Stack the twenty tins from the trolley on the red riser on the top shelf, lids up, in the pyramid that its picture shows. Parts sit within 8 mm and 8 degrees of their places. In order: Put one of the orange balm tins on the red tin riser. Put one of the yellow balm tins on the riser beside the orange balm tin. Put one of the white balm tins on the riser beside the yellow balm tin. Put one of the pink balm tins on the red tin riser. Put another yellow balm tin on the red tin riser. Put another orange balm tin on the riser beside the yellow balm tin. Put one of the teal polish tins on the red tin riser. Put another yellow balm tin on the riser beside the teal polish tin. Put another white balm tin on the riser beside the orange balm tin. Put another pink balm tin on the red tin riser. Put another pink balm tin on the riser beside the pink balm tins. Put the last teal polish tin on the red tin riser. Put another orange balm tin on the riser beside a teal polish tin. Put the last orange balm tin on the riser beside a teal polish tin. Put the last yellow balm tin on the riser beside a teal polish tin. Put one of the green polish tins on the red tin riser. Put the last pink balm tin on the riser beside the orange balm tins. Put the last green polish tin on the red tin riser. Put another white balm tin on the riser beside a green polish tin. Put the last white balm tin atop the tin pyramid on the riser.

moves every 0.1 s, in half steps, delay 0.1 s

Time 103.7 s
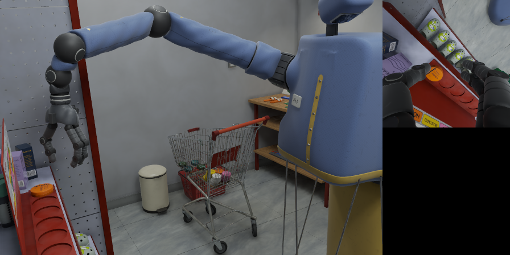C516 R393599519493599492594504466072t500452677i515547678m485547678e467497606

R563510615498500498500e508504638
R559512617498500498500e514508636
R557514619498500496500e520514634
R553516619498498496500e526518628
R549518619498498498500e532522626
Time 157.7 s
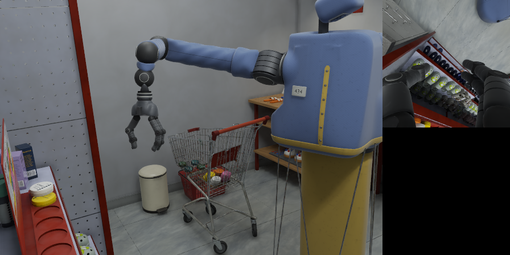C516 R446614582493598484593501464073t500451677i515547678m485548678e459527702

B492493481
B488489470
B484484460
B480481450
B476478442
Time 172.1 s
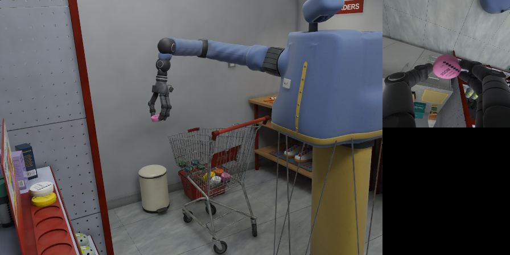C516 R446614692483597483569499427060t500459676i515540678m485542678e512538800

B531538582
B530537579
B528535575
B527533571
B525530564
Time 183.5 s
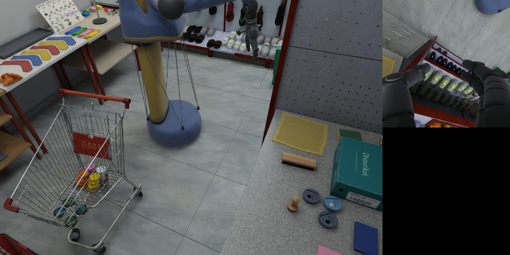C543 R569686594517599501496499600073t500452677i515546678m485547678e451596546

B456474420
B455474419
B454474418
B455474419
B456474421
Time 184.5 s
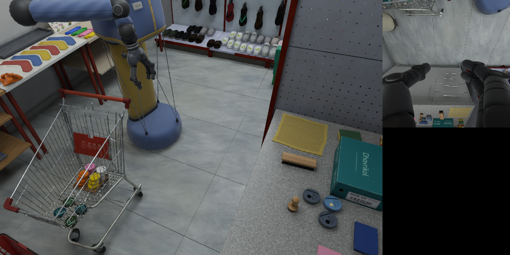C543 R425685538516598492548499588073t500452677i515546678m485547678e307596554

B480487462
B485490471
B490494481
hold
hold
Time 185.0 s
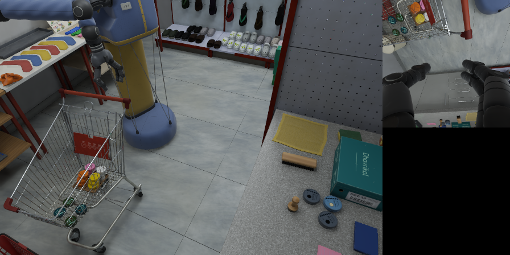C543 R386685537515598490559499581073t500452677i515546678m485547678e271596569

hold
hold
hold
R475514494499490502500t500497500i500504500m500503500
R456536482496478505500
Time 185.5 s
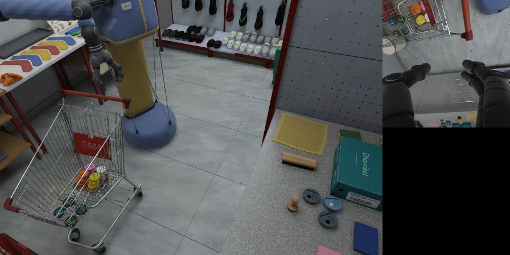C543 R387686537514599490559499581073t500452677i515546678m485547678e271596569

R436556472495464506500t500497500i500503500
R427566468494456508500
R419576462493448510500e452546521
R417576460493442510500e456540522
R419578464493438512500
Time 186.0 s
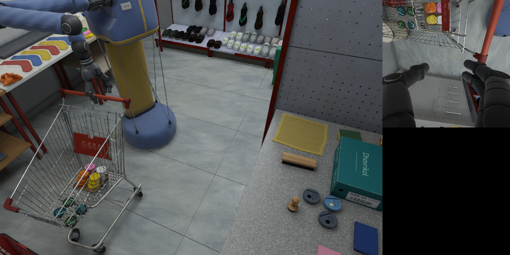C543 R368703528511599491523506597079t500449676i515550678m485550678e258608574

R421576466493438512500
R426576465494436511500
R431572466494438511500
R431574466494436511500
R434574468494436511500
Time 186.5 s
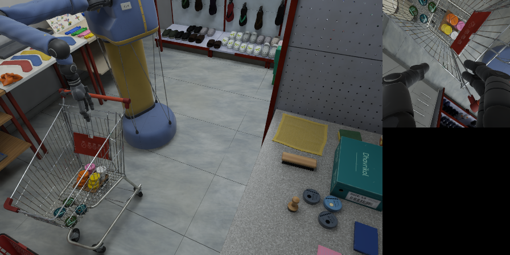C543 R347725518506600493465509593079t500449676i515550678m485550678e252617578

R437572470496438512500e496514502
R440574470497438510500e505508496
R444578471497436510500e510504493
R449582472499436512500e518506486
R453588472499436512500e528510479
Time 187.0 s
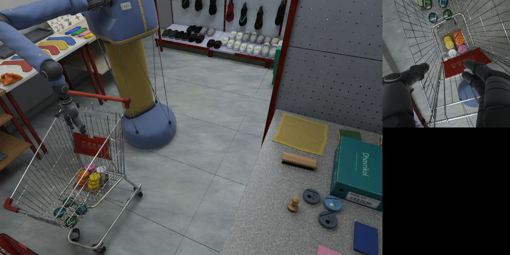C543 R332744511501600494422504562079t500449676i515550678m485550678e252619578

R459592474500438510500e538508473
R470600477500436510500e550504467
R480606480501436508500e567512458
R489612484503438510500e580518453
R496618489503438510500e594524448
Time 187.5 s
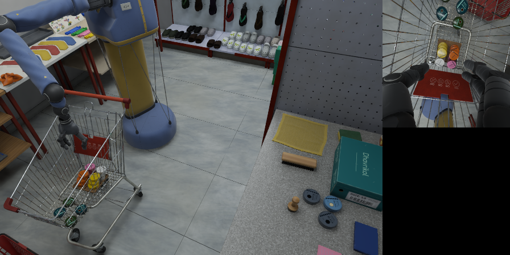C543 R322771504495600495400495508079t500449676i515550678m485550678e263621569

R507624500501440508500e599540452
R514622511502448507500
R522624521502460504500
R526620525502474501500
R523612522500488500500
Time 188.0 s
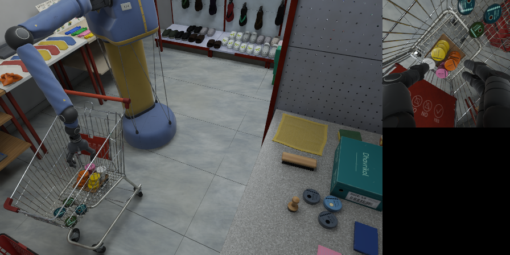C543 R323804503490599496409489460079t500449676i515550678m485550678e288631557

R520596517
R513578512
R508556506e522562504
R503528502
hold
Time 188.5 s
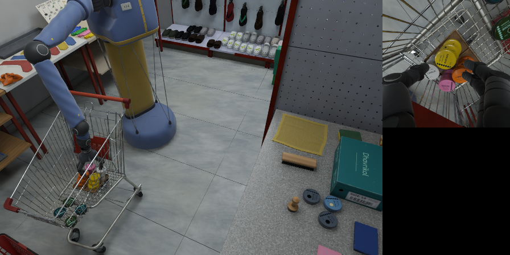C543 R327829506489599496411489455079t500449676i515550678m485550678e301648555

hold
hold
hold
hold
R497496500
R494496498
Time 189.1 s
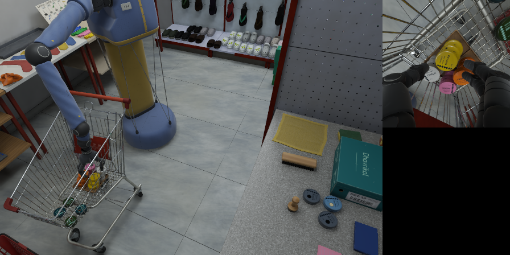C543 R327830506490599496411489455079t500449676i515550678m485550678e301650555

hold
hold
hold
R504510501e504528505
R506524499497500500500e504546508
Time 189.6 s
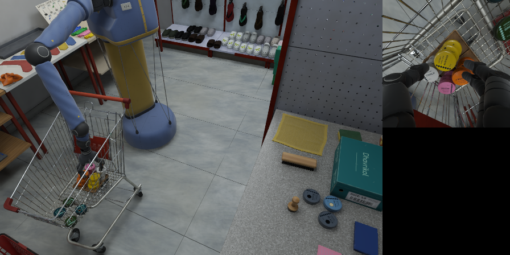C543 R326831506490599496411489455079t500449676i515550678m485550678e301650555

R503532500e504552511
R503532500e503550512
R500528500e504548511
R498520499e506536509
R500508500
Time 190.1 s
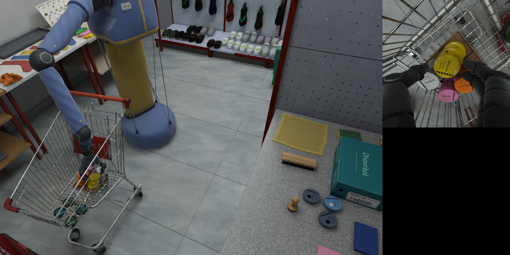C543 R327839505489599495411488455079t500449676i515550678m485550678e300660557

hold
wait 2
Rt500505500i500495500m500495500
hold
Rt500505500i500495500m500495500
Rt500505500i500495500m500495500
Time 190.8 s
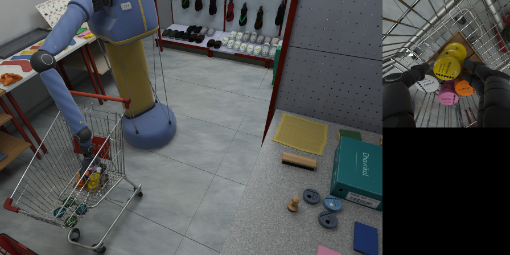C543 R327840504490599494411488455070t500453677i515546678m485546678e300662558

Rt500505500i500495500m500495500
Rt500505500i500495500m500495500
Rt500505500i500495500m500495500
Rt500499500i500495500m500501500
Rt500499500i500495500
Rt500503500i500499500m500498500
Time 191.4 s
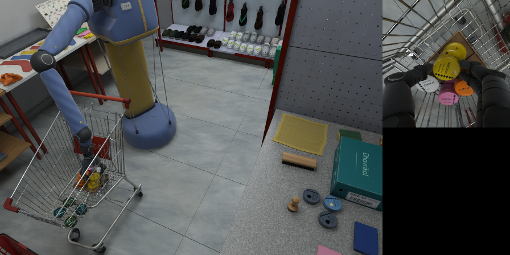C543 R327840504490599494411488455062t500456677i515539678m485543678e300662558

Rt500510498i500497499m500494499
Rt500514498i500494499m500490499
R499486504t500514497i500491498
R500468507i500490498m500489498
R501446508
R503424512e450468507
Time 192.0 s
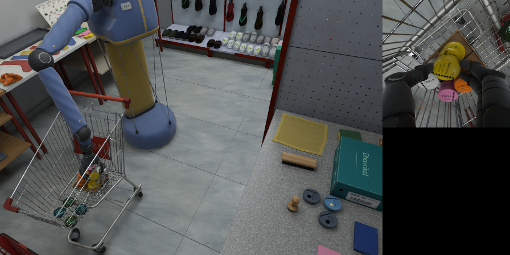C543 R327835505490599494411488455059t500459676i515539678m485542678e296658558

R497404508
R488388496
R484376485501504498500
R478374479501512498500
R477372480500526497500
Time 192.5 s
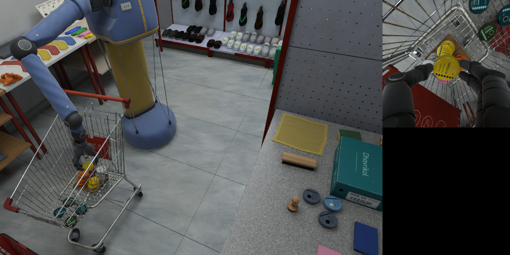C543 R324806504491599494410489458059t500459676i515539678m485542678e277642563

R481374486498540496500
R488370496496552495500
R498372506498556493500
R506372515496560492500e448466529
R514378521499562492500
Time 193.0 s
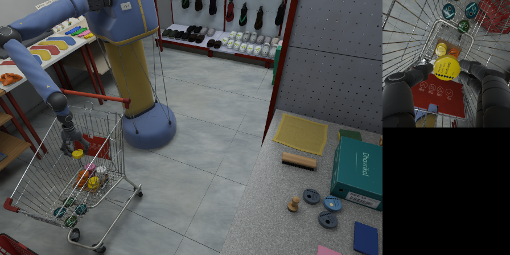C543 R322773503494600493400494502059t500459676i515539678m485542678e259631572

R526384525499564492500
R534392528499564492500
R542398531500564493500
R550404533502564491500
R553412532502560491500
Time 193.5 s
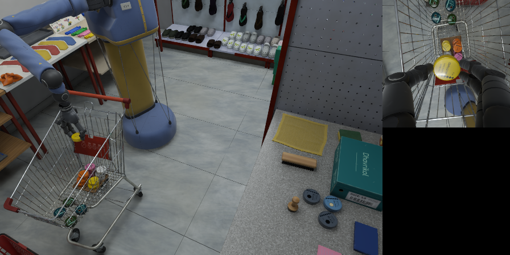C543 R331745510498600493418502557059t500459676i515539678m485542678e251627578

R550424533502554494500
R550430530502550494500
R556428532503554492500
R561422536503560492500e517474490
R567420538503562492500
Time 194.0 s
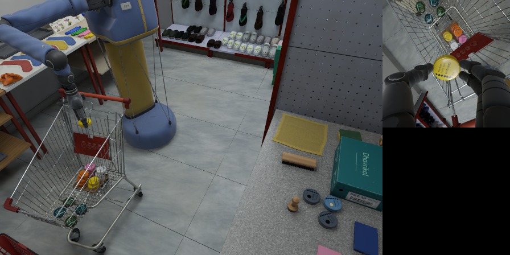C543 R344728517501600494451506587059t500459676i515539678m485542678e252625577

R574414541503566490500
R570422540503558492500e525472484
R558436533505548494500e524468485
R556438529505544494500e529464484
R565430536505548494500e532452484
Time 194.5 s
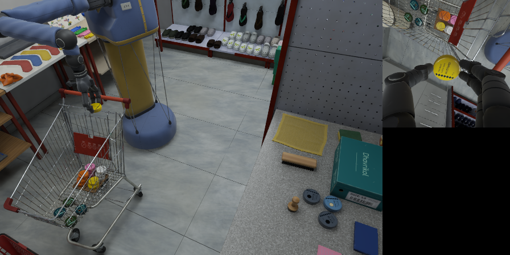C543 R362708526506600494505506600059t500459676i515539678m485542678e260615572

R578420543505554494500e539442482
R582416544505554494500e544444481
R580422543506548492500e545446484
R567434538505538494500e540444490
R550450527504528495500e532442497
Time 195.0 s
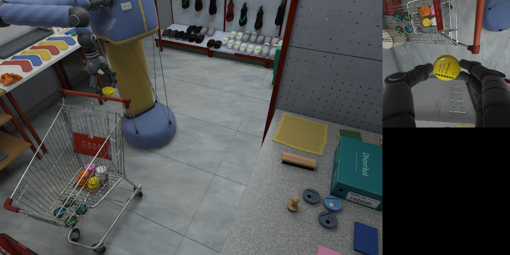C543 R381690534509599494546502589059t500459676i515539678m485542678e270602568

R528470516e517464500
R508486509501504498500
hold
hold
hold
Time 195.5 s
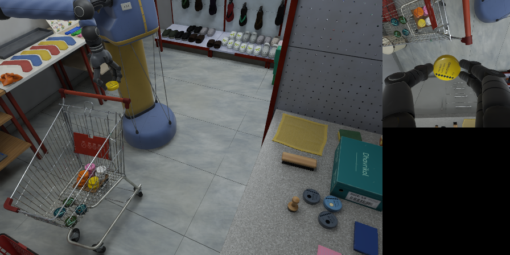C543 R386686537510599494554500584059t500459676i515539678m485542678e274594568

hold
R504496505
hold
hold
hold
B501501501
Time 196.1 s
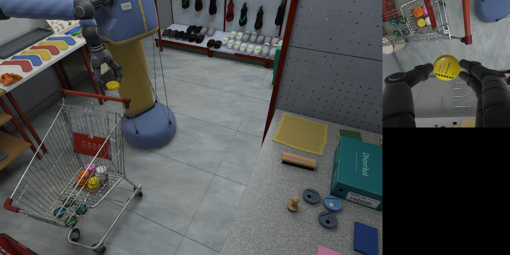C543 R387685537510599494554500584059t500459676i515539678m485542678e274594567

B504503508
B509506518
B515510528
B520514536
R505498504 B524518546
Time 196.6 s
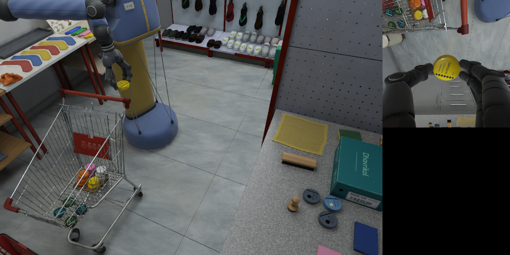C543 R409686537511599495547499588059t500459676i515539678m485542678e296593558

B528521554
B531524560
B534527568
B537529573
B539531577
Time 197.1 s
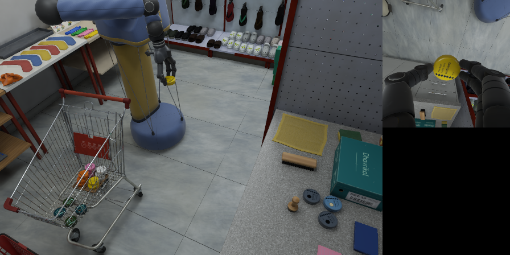C543 R476686548512599497525500597059t500459676i515539678m485542678e361593543

B541532580
B541533582
B542533583
B542533582
B541533580
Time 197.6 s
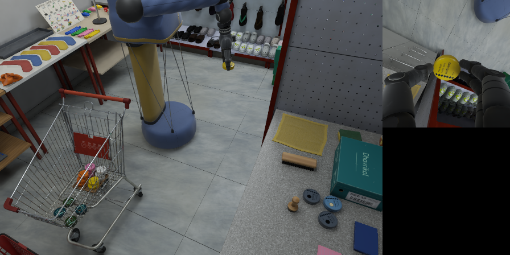C543 R556686585512599501495500600059t500459676i515539678m485542678e447593545

B540532578
B538530575
B535527569
B532525564
B528522556
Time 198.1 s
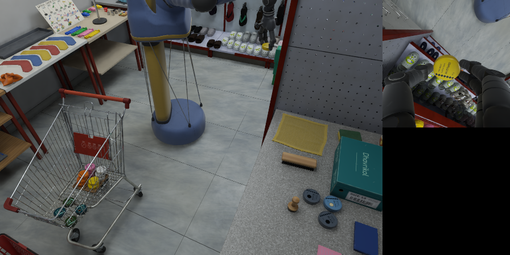C543 R616686637511599504469500595059t500459676i515539678m485542678e521594569

B525519548
B521515540
B516512531
B511508521
B506504511
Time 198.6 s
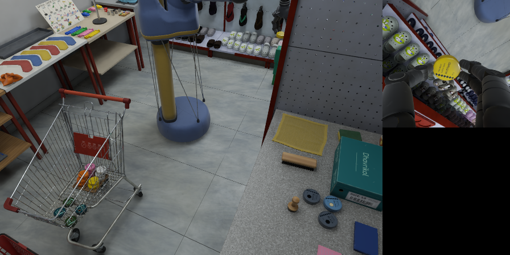C543 R639686667510599505457500590059t500459676i515539678m485542678e551594586

hold
hold
hold
hold
hold
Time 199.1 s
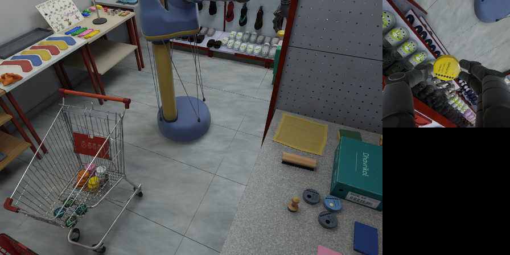C543 R640685670511599506456500590059t500459676i515539678m485542678e556594590

R522490507500502500500
R546482509
R565476514500504500500e537454540
R578474516500506500500e544446551
R594468515498508499500e552458557
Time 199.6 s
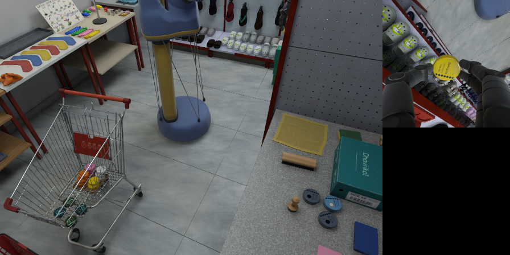C543 R652683671510599506458499591059t500459676i515539678m485542678e562589595

R599472514498510499500e558474559
R606472512498510499500e564474568
R607474510500510497500e563480570
R607476508500510497500e562486571
R609478504500512497500e565492576
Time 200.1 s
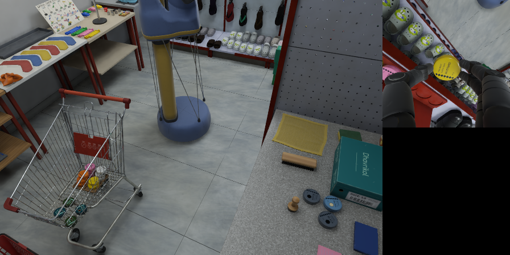C543 R680676673509599505466499594059t500459676i515539678m485542678e578579612

R607482500498510499500e564500578
R605490496497508498500e565504584
R604496491498508496500e564510585
R598502486500506497500
R580512483500504497500
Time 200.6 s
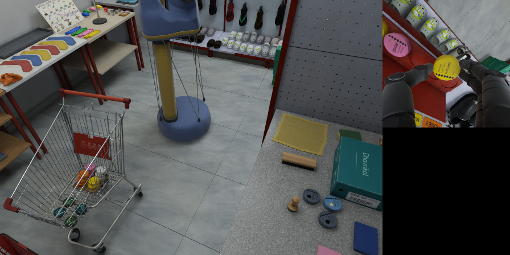C543 R709674671509600504474499597059t500459676i515539678m485542678e595577633

R562520484
R542524487
R526522489
R508512496
R498502499
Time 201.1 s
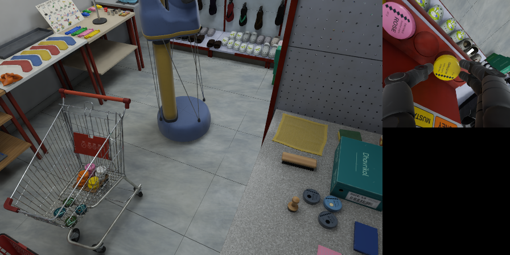C543 R723680667510599504475499597059t500459676i515539678m485542678e605583646

R494496501498500499500
hold
hold
hold
R498498503
hold
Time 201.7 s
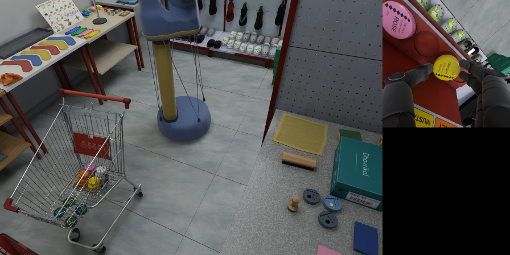C543 R723681667510599503475499597059t500459676i515539678m485542678e605583646

R498496503
hold
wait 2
R494506501
R494516498
R494520498
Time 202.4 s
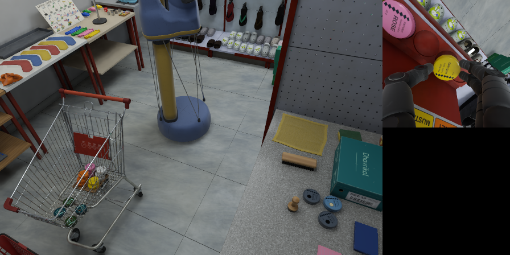C543 R723682667510599503475500597059t500459676i515539678m485542678e605585646

R494516501
R495508504
hold
hold
hold
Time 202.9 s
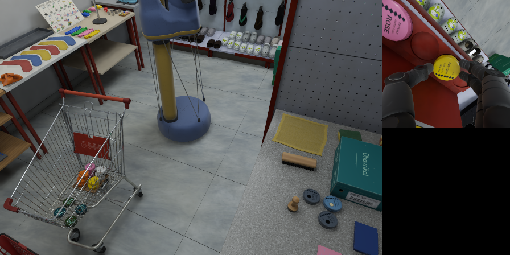C543 R722686667510599503475500597059t500459676i515539678m485542678e605586645

hold
R499498502
R499500502
R498502503
R496502502
R496502502
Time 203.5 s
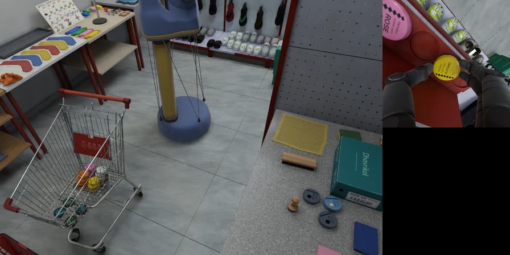C543 R723687667510599503475499597059t500459676i515539678m485542678e606587645

R496502502
hold
hold
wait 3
R496494502
hold
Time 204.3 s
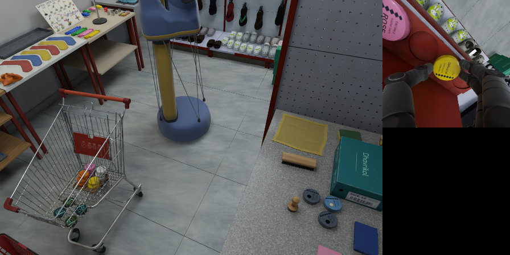C543 R723687667510599503475500597059t500459676i515539678m485542678e606587645

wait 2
Rt500506499i500495499m500494499
Rt500501500i500499500m500499500
Rt500499500i500502500m500502500
Rt500498500i500503500m500503500
Rt500497500i500504500m500504500
Rt500494500i500507500m500505500
